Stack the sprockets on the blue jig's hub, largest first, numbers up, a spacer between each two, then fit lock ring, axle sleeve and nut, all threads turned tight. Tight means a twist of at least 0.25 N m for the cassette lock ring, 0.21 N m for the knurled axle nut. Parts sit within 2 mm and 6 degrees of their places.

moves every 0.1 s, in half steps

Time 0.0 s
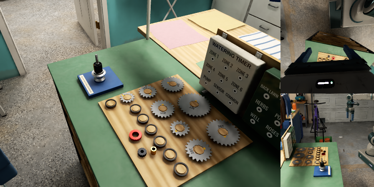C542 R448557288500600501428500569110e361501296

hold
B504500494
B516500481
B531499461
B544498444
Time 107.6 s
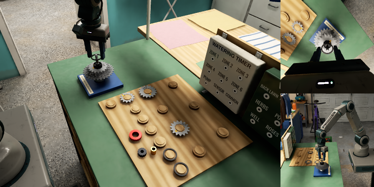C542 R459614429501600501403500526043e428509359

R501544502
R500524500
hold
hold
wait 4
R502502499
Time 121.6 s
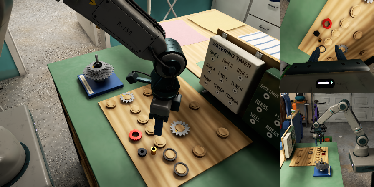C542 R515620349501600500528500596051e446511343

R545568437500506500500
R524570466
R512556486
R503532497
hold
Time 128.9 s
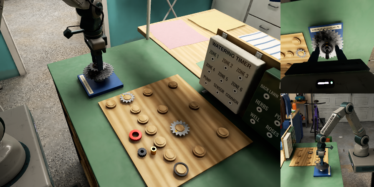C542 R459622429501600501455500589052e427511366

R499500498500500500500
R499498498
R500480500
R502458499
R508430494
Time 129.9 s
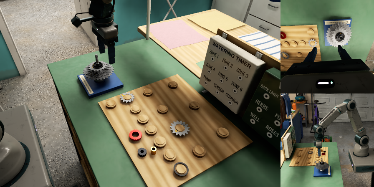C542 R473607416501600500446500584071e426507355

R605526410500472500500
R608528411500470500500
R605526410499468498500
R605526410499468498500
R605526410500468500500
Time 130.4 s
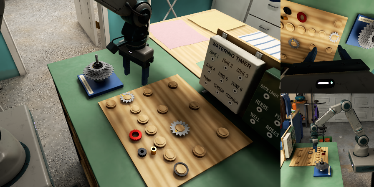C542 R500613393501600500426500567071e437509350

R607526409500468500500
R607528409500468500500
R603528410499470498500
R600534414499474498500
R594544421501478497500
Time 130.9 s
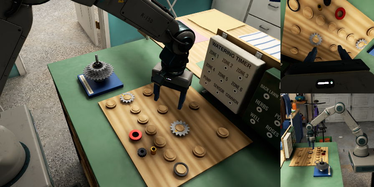C542 R526621371500600500411500546071e454516344

R572562439502484499500
R546572461500492500500
R521564482
R508546494
R500524500
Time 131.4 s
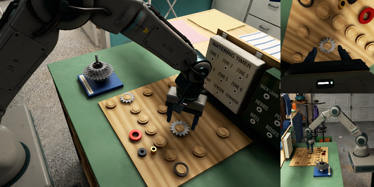C542 R534636363500600500409500541071e466526342

hold
R500500500
hold
hold
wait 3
R500512500
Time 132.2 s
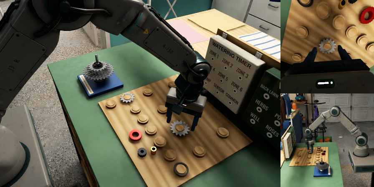C542 R534636363501600500409501541071e467526342

R500522500
R498526501
R498518501
R500510500
hold
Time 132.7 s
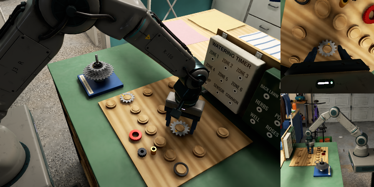C542 R534641363501600500409501541071e469528342

R500500500500498500500
R500498500500498500482
hold
R500500500
hold
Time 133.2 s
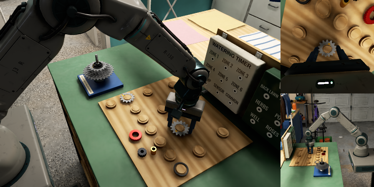C542 R534641363501600500409501540061e469528342

hold
hold
R500500500500500500490
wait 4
R500482500
R500458500500502500500
R500422500500504500500
R500398500498506501500
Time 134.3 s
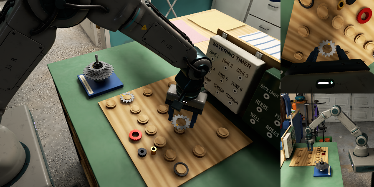C542 R534630363501600500409501542061e465525342

R493380505496506502500
R484376513496506502500
R462390534496506502500
R441412551496508502500
R419446569494508502500
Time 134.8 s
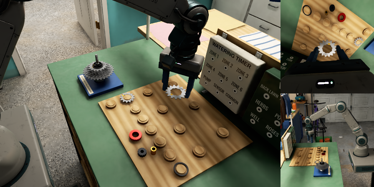C542 R525604371500600497412501548061e451514342

R407472579496508502500
R400492586496508502500
R400500586496508502500
R398502587494508502500
R400504586496510502500
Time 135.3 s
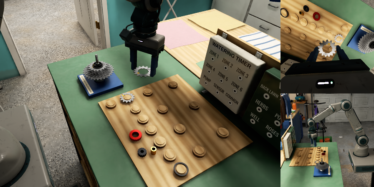C542 R500602393499600493416503554061e438509348

R398504587496510502500
R400502586496508502500
R399502584496508502500
R400502586496508502500
R400504586498506501500
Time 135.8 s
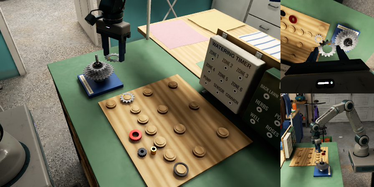C542 R475603415497599490420504560061e431508355

R404506582498506501500
R418520568498504501500
R439536552498504501500
R466556532
R483564516
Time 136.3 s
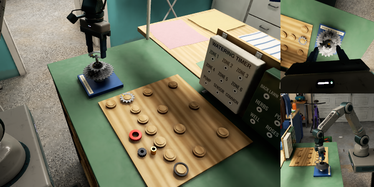C542 R459611429497599489422505563061e429511365

R495558504
R500540500
R500520500
R499506498
hold
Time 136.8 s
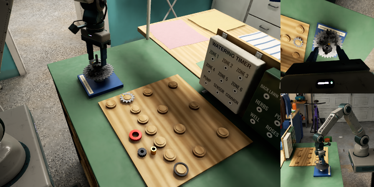C542 R459619429497599489422505563061e431514368

hold
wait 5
R500502500
R500506500
R500510500
R500508500
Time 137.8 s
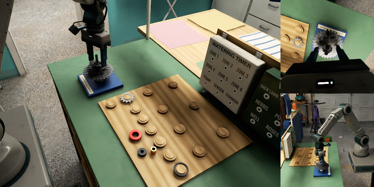C542 R459620429497599489422504563061e431514369

R499506498
hold
R501502497
R501500497
R498500496502500499500
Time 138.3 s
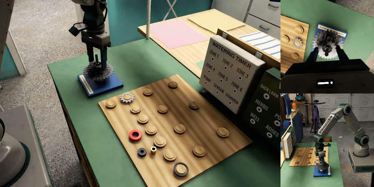C542 R459621429497599489422504563061e431514369

R499502498507500497500
R500504500513500495500
R500506500517500495500
R500504500516500496500
hold
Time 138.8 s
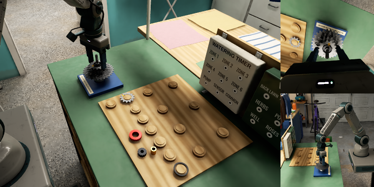C542 R459622429501600500422500563061e430511365

hold
hold
R500500500499500498510
hold
R500500500500500500500
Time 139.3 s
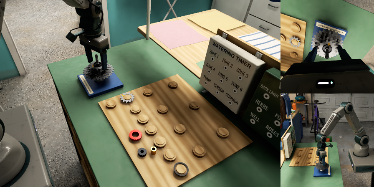C542 R459622429502600500422501563071e429511365

hold
R502490499
R500470500
R503444497
R508422488
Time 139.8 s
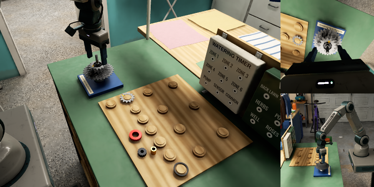C542 R459614428501600500422501563071e428510362

R522428469500504500481
R536452448500512500500
R556482422498520501500
R570504403500528500500
R577516391500534500500
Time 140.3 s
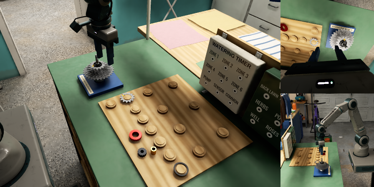C542 R469606414501600500431501572052e425505351

R578520386500538500500
R578520388500538500500
R578522386500540500500
R578522386500542500500
R578520386498544501500
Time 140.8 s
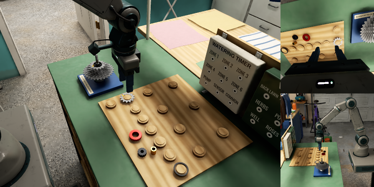C542 R491612382501600501463500593052e428504344

R578520388500544500500
R578520388500542500500
R578520388499542498500
R578520388499542498500
R578522388500540500500
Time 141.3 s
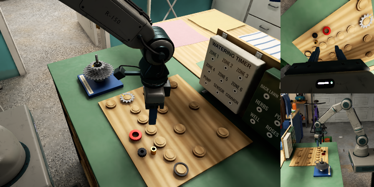C542 R510617353501600500500500600052e439507340

R578522388500538500500
R577526391500534500500
R572532398500530500500
R557548415499522498500
R540566442499514498500
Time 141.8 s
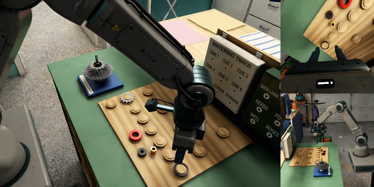C542 R527626328501600500525499597052e455515335

R522566469
R510552487
R503530497
R498514501
hold
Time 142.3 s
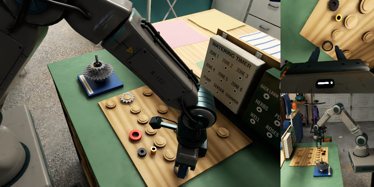C542 R529636326501600500526499596052e463521334

hold
hold
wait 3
R500512500
R500522500
R500526500
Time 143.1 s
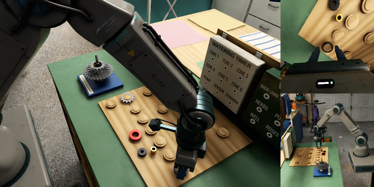C542 R529638326501600500526500596052e464522334

R500518500
R500510500
hold
hold
R500500500500500500482
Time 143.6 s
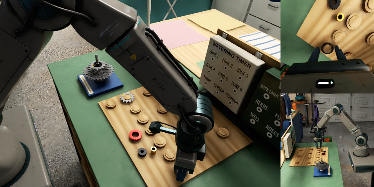C542 R530640326501600500526499596052e465523334

hold
hold
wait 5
R500478500500498500500
R500454500500496500500
R500416500500492500500
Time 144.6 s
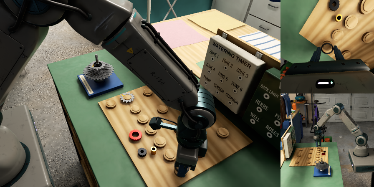C542 R529635326501600500525499597043e463521334

R499390503500488500500
R494372511500484500500
R482372525500484500500
R464392552499482503500
R447418579499482503500
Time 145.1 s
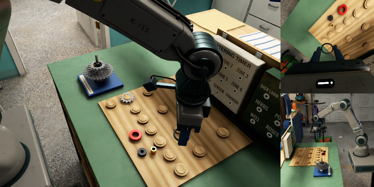C542 R524605333501600500511500599043e447510334

R432454601500480500500
R422480612500478500500
R418498613501478502500
R419502615501478502500
R419504615500478500500
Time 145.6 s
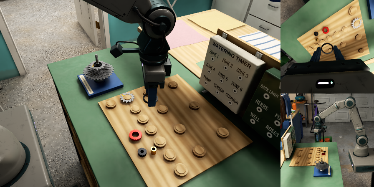C542 R505601361501600500492500600043e431504337

R419502615500478500500
R419502617500478500500
R419502615501478502500
R419502615503478501500
R419502615503480501500
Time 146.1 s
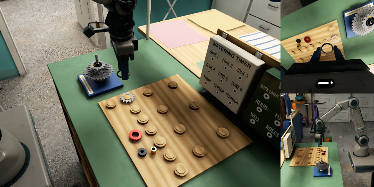C542 R485602391501600501473500596043e424503342

R419504615500480500500
R419504617500480500500
R419502615500482500500
R422504612501484502500
R433516598503486501500
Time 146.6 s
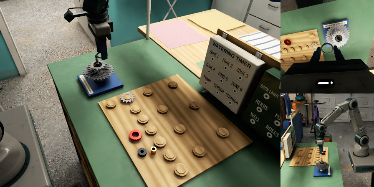C542 R465603420501600500458500591043e423505352

R447532579502490499500
R466554547
R482566523500498500500
R496562506
R501544502
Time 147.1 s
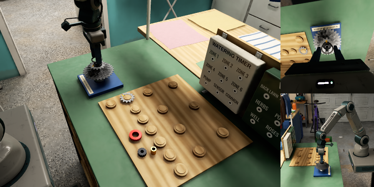C542 R459616429501600501455500589043e427509362

R502522499
hold
hold
R499500498
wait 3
R500502500
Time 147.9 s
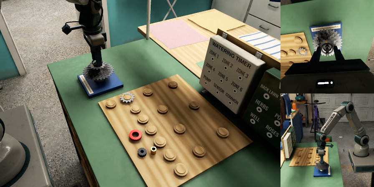C542 R459618429501600501455500589043e427510363

R500506500
R499508498
R499510498
R499508498
R500510500
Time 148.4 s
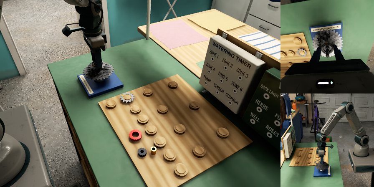C542 R459620429501600501455500589043e428511364

hold
R500504500
hold
hold
R499500498500500500510
R499500498500500500509
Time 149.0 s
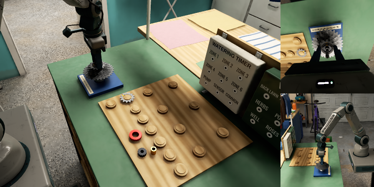C542 R459621429501600501455500589045e428511364

hold
hold
R500490500
R500472500
R504450498
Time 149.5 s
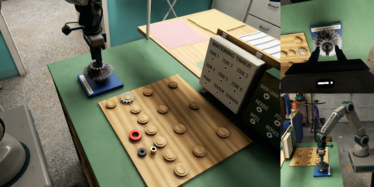C542 R459618429501600501455500589052e427510363

R508432494
R520432485500504500511
R533452471500512500500
R552480454500528500500
R570504435500546500500
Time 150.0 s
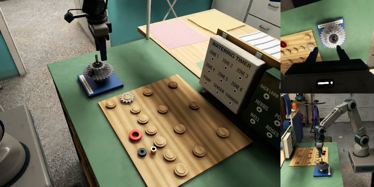C542 R467606421501600501467500595063e425507356

R585518425500558500500
R588526421500562500500
R579532430498556501500
R560538446498542501500
R543552462500524500500
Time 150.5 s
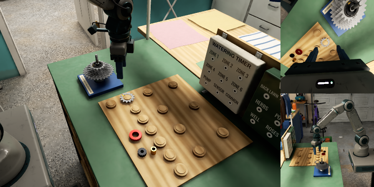C542 R485614404501600500512500599063e431508354

R528570475
R517584484500502500500
R508588492
R503576497
R501554497
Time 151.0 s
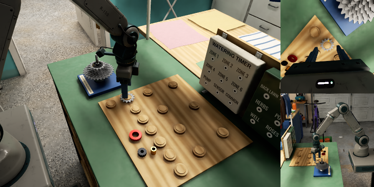C542 R489634402501600500514500599063e440514360

R500530500
hold
hold
hold
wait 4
R500512500
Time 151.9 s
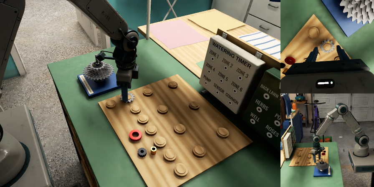C542 R489636402501600500514500599063e442515362

R499524498
R499526498
R502518499
hold
hold
